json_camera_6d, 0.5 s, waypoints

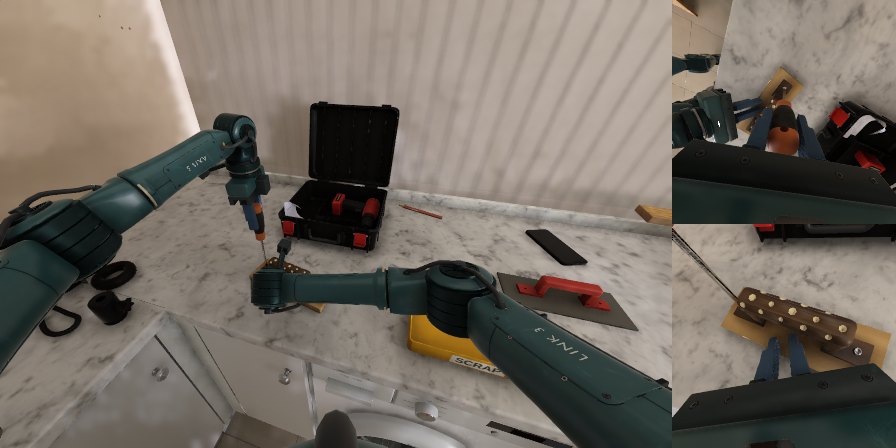R -135 157 631, -9 22 97, 99 -6 11, 15. L -194 -10 592, 1 82 57, 5 -57 82, 33. Base. Head 0 35. Camera 528, 0 -81 -58
{"right": {"position": [-0.135, 0.157, 0.631], "rotation": [-0.078, -0.975, 0.209, 0.993, -0.057, 0.108], "gripper": 0.015}, "left": {"position": [-0.194, -0.010, 0.592], "rotation": [-0.999, -0.025, 0.048, 0.053, -0.573, 0.818], "gripper": 0.033}, "base": [0.000, 0.000, 0.000], "head": [0.000, 0.619]}

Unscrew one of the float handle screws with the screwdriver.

{"right": {"position": [-0.135, 0.163, 0.635], "rotation": [-0.076, -0.972, 0.222, 0.993, -0.053, 0.109], "gripper": 0.014}, "left": {"position": [-0.194, -0.012, 0.589], "rotation": [-0.426, -0.516, 0.743, 0.905, -0.244, 0.349], "gripper": 0.000}, "base": [0.000, 0.000, 0.000], "head": [0.003, 0.618]}
